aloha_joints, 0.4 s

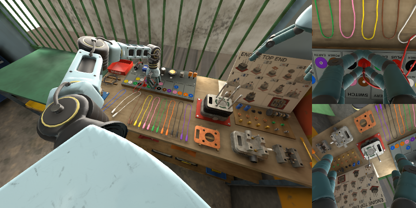R joints 126 -11 -127 24 -37 107 122, 545 -27 1228, 0 0 -100, 0 100 0, 112, tips 19 -66 131, 19 66 131, -19 66 131, -19 -66 131. L joints 94 61 -115 71 -74 76 121, 490 429 882, -11 -10 -99, -43 90 -4, 0, tips 19 3 132, 19 -8 133, -19 -9 130, -19 9 130. Torso joints 711. Base. Head 43 54. Camera 104 49 1402, 44 40 -81, 68 -74 0
[1.643, 1.061, -2.014, 1.233, -1.283, 1.327, 2.117, 0.00, 0.019, 0.003, 0.132, 0.019, -0.008, 0.133, -0.019, -0.009, 0.130, -0.019, 0.009, 0.130, 2.200, -0.197, -2.222, 0.427, -0.642, 1.860, 2.121, 1.00, 0.019, -0.066, 0.131, 0.019, 0.066, 0.131, -0.019, 0.066, 0.131, -0.019, -0.066, 0.131, 0.711, 0.000, 0.000, 0.000, 0.744, 0.938]

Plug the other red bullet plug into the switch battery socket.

[1.662, 1.067, -2.009, 1.247, -1.283, 1.359, 2.127, 0.00, 0.019, -0.005, 0.129, 0.019, 0.005, 0.127, -0.019, -0.001, 0.128, -0.019, 0.002, 0.128, 2.208, -0.190, -2.220, 0.441, -0.640, 1.857, 2.125, 1.00, 0.019, -0.066, 0.131, 0.019, 0.066, 0.131, -0.019, 0.066, 0.131, -0.019, -0.066, 0.131, 0.710, 0.000, 0.000, 0.000, 0.744, 0.938]
